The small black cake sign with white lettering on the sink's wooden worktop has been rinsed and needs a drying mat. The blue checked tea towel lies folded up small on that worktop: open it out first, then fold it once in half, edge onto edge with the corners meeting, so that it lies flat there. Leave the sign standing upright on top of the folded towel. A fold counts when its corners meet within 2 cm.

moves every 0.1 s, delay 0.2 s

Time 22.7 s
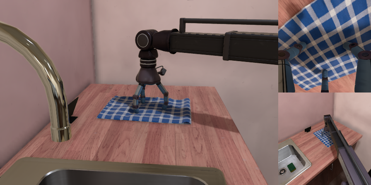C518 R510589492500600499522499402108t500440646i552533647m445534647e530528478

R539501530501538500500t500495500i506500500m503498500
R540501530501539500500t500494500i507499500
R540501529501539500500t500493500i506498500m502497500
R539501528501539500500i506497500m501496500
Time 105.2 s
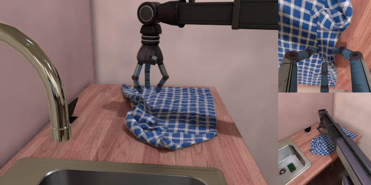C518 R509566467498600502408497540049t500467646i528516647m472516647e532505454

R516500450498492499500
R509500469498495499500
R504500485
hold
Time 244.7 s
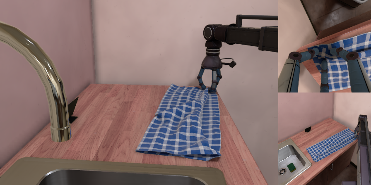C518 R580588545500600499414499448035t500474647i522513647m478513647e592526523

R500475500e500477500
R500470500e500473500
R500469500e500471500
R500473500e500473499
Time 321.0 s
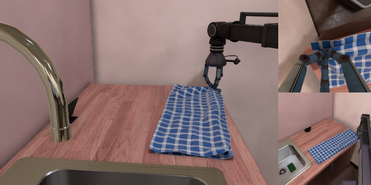C518 R585586548500600501419500442003t500491648i508506647m491506647e596524525

R502500503499498500500
R503500505499497500500
R503500506500497500500
R502500504500497500500
hold
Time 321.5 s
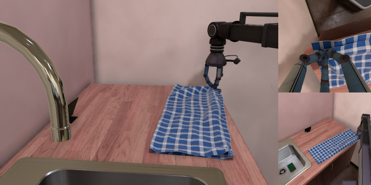C518 R586586549500600500420500440003t500491648i508506647m491506647e597524527

hold
hold
hold
R500503500e499503500
R500506500e499507500
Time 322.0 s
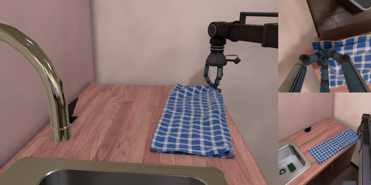C518 R587586550500600500421500438003t500491648i508506647m491506647e597524527

R500508500e499508501
hold
hold
hold
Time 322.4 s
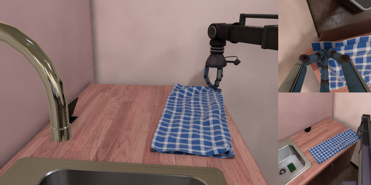C518 R587588550500600500421500438003t500491648i508506647m491506647e597526527

hold
Rt500509495i491493494m509494494
Rt500499498i500499497m500499498
Rt500486499i512506499m489506499
Rt500480499i517509500m483509500
Rt500481500i518510501m483510501
Rt500490500i510506501m490506501
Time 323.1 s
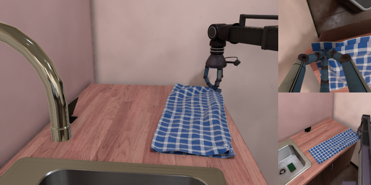C518 R587588550500600500421500438014t500484646i512508645m487508645e597526527

Ri504502500
Rm499500500
hold
hold
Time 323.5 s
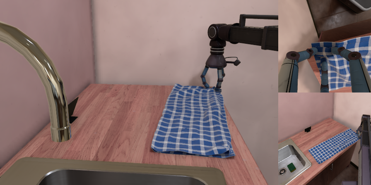C518 R587588550500600500421500438043t500470646i525515646m474515646e597526527

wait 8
R500498500
R500492500e499492501
R500484500e499484501
R500476500e499477501
R500474500e499474500
R500477500e499477500
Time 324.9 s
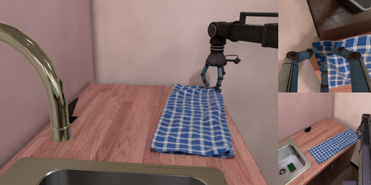C518 R587583550500600500421500438043t500470646i525515646m474515646e597522527

R500486500e499486500
hold
hold
hold
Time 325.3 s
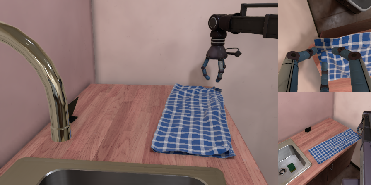C518 R587578550500600500421500438043t500470646i525515646m474515646e597516527

R492500494500499500500t500495500i505503500m495503500
R483500487500497500500t500489500i510506500m490506500
R472499479500495500500t500485500i514508500m486508500
R465499473500493500500t500483500i516509500m485509500
R461500470500493500500t500484500i515508500m486509500
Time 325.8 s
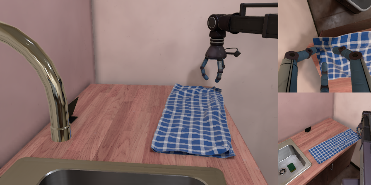C518 R582578547500600500423500436062t500460647i534520647m466519647e593516524

R459500468500492500500m490506500
R458500468500492500500
R458500468500492500500
R458500468500492500500i501501500
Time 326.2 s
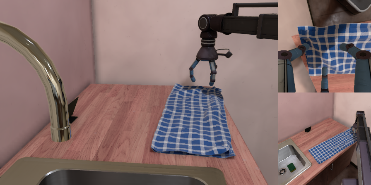C518 R570578538501600500429500430093t500445647i547527647m453527647e581516515

R460500469500492501500
R465500472500493501500
R472500478500495501500
R482500486499497500500
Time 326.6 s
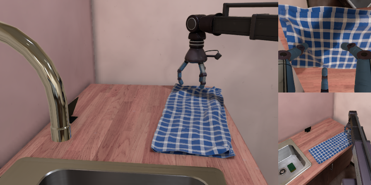C518 R554578526500600500436500423095t500444647i548528647m452528647e569516506

hold
hold
hold
hold
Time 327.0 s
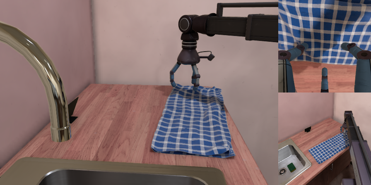C518 R550578523500600500438500421095t500444647i548528647m452528647e565516503

R500502500
R500509500e501509499
R500518500e501518499
R500526500e501524499
R500528500e501528499
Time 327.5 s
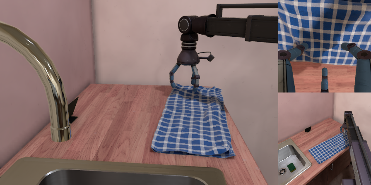C518 R550580522500600499438500421095t500444647i548528647m452528647e565518503

R500525500e501525499
R500517500e500517499
hold
hold
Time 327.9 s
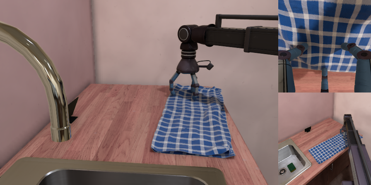C518 R550589522500600499438500421095t500444647i548528647m452528647e565527503

hold
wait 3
R496500500500499500500
R492500501m499500500
R486500501501498500500
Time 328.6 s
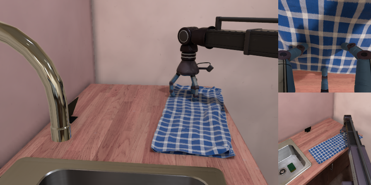C518 R549589522500600499438500421095t500444647i548528647m452528647e565527503

R482500502501497500500
R480500502501496500500
R480500502500496500500m499501500
R482500502500496500500
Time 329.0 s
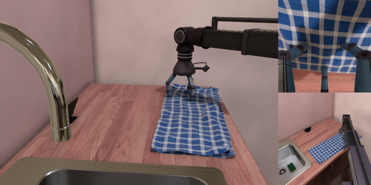C518 R543589523500600500442500419095t500444647i549528647m452528647e560527504

R486500501
R491500500
hold
hold
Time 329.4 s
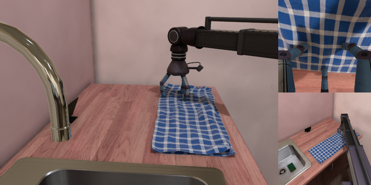C518 R539589524500600500444500417095t500444647i549528647m452528647e555527505

hold
Ri499500500
R500495500e500495500
R500487500e500487500
R500478500e500479500
R500473500e500474500
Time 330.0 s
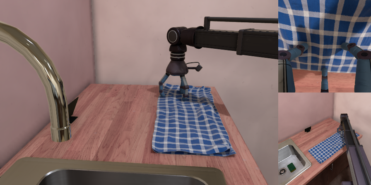C518 R539588524500600500444500417096t500444647i548528647m451528647e555526505

R500474500e500474500
R500482500m501500500e500482500
R500491500
hold
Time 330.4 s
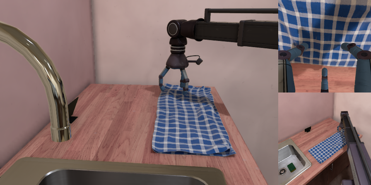C518 R539580524500600500444500417096t500444647i548528647m451528647e555518505

hold
R504500490500508500500t500502500i498498500m502498500
R508499478500517500500t500508500i493496500m507495500
R513499462500529500500t500511500i490494500m510494500
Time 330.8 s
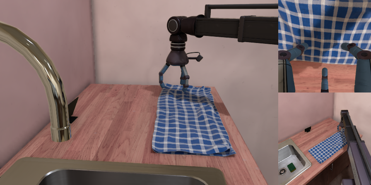C518 R539579523500600500442500418095t500445647i548528647m452528647e555517504

R516499451500538500500t500510500i489494500m510494500
R518500445500543500500t500511500i491495500m510495500
R519500443500545500500t500507499i491495499m510495499
R520500443500546500500t500501500i499499500m501499500
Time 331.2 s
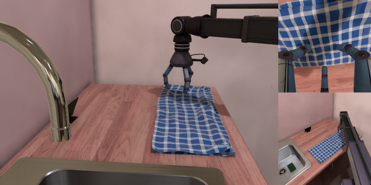C518 R544579508500600500415500447070t500457647i537521647m463522647e561517490

R519500444499545500500t500502500i497498500m502498500
R517500451499540500500t500512497i486492496m513492496
R513500461499532500500t500502500i499500500m501500500
R508500476500520500500i503502501
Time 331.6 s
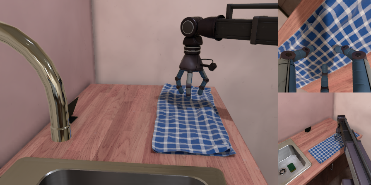C518 R550578489500600500400500496056t500463646i531518646m469518646e568517472

Rm493504502
hold
hold
R500500500
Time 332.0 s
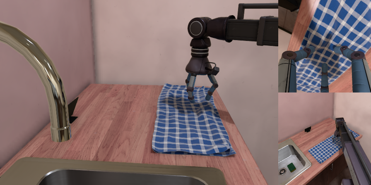C518 R552578483500600500401500514059t500462646i533519647m468519646e570517466

hold
R502500501
R504500504
R506500506
R508500508499500501500
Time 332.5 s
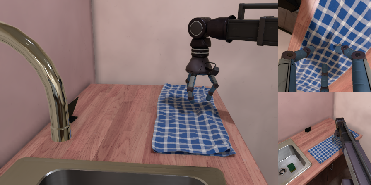C518 R553579484500600500401500513060t500462646i533519647m467519647e571517467

R507500507
hold
hold
hold
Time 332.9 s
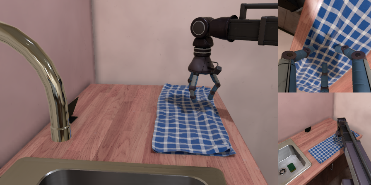C518 R555579486499600499401499513060t500462646i533519647m467519647e573517469

hold
R500503500
R500509500e499509499
R500518500e499517499
R500525500e499524499
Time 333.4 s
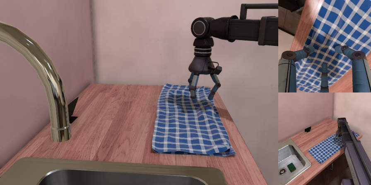C518 R555579486499600499401499513060t500462646i533519647m467519647e573518469

R500527500e499527499
R500522500e499522499
R500513500e499513499
hold
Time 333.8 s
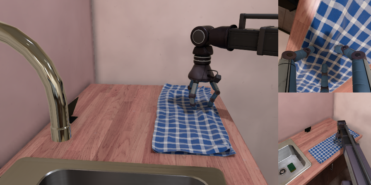C518 R555588486499600499401499513060t500462646i533519647m467519647e573526469

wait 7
Rt500499501
hold
Ri500500499
hold
Rt500499500
hold
Ri500500501
R500499499500500500500t500494500i504502501m495503501
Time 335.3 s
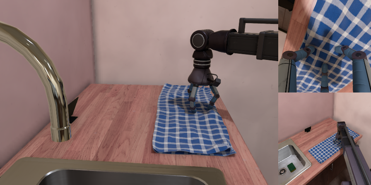C518 R555589486500600499401500513061t500462647i533519646m467519646e573527469

R501499499t500489500i507504501m490506501
Rt500488500m489506500
R502500500t500490500m491505500
R503500500500501500500m494503499
Ri499499499m499501499
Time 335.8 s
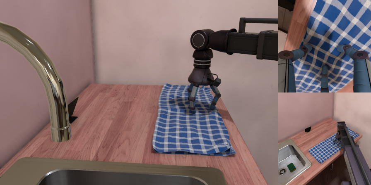C518 R555589486500600500401500513080t500451647i540523647m458524647e573527469

R502500500t500507499i492495498m508495499
Rt500516498i483490496m519489497
Rt500524495i475486492m528484493
Rt500498501i508504502m497502501
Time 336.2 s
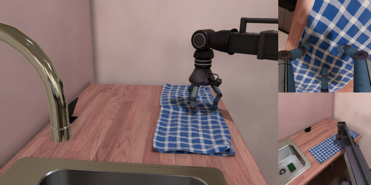C518 R556589486500600500401500514067t500455646i533519645m463521646e574527469

Rt500490502
Ri519511504
hold
hold
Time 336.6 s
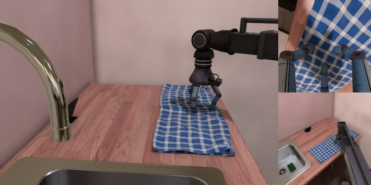C518 R556589486500600500401500514074t500454647i539522647m461522647e574527469

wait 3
R500496500e499496499
R500488500e499488499
R500479500e499480499
R500474500e499474499
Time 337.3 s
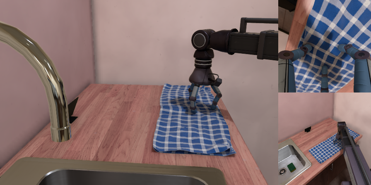C518 R556588486500600500401500514077t500454647i541523647m460523647e574526469

R500476500e499476499
R500484500e499484499
hold
hold
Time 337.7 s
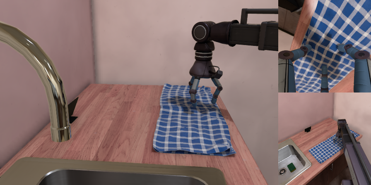C518 R556580486500600500401500514077t500454647i541523647m460523647e574518469

hold
R500500487500502499500t500501500i499500500m501499500
R499500472501504499500t500507500i494497500m506497500
R497499452501506500500t500512500i490494500m511494500
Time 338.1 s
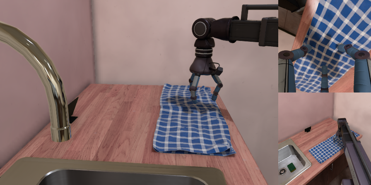C518 R556579485500600500401500515077t500454647i541523647m460523647e574518468

R497499439500508500500t500512500i490494500
R496500431500509500500t500503499i496497499m504498499
R496500429500509500500t500513496i484491495m516491494
R496500428500509500500t500502500i497498500m502499500
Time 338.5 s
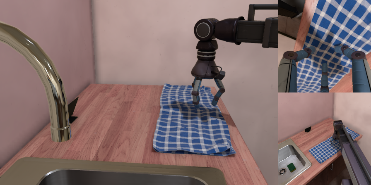C518 R554579464501600501403500524054t500465646i531518646m470517646e574518451

R496500428499509500500t500507499i492495498m509495498
R496500428499510500500t500496502i504502503m495503503
R496500428499510500500
R496500428500510500500i504503502
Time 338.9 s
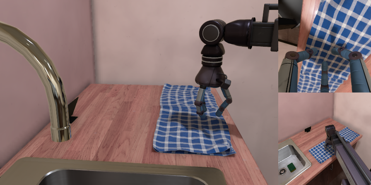C518 R552579442501600501406501534040t500471645i524514645m477514645e574518430

R496500430500509501500
R497500439500508501500
R498500452499506500500
R498500471499504500500
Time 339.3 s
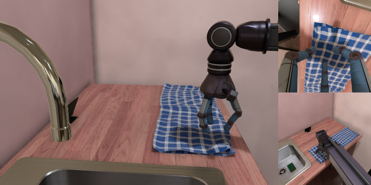C518 R551579416500600501411500545048t500468647i528516647m472516647e574518410

R499500486
hold
hold
hold
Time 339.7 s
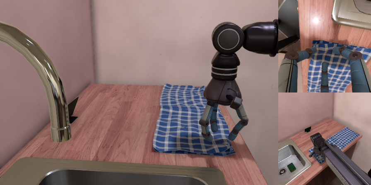C518 R550579411500600501412500547049t500468647i528517647m472516647e574518405

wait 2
R499500501
R497500502
R496500503
R496500503499500501500
hold
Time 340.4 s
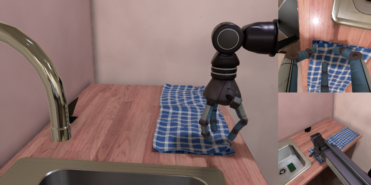C518 R549579411500600500412500547049t500468647i528517647m472516647e574518405

hold
R500500500500500500500
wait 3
R500501500
R500505500e499505500
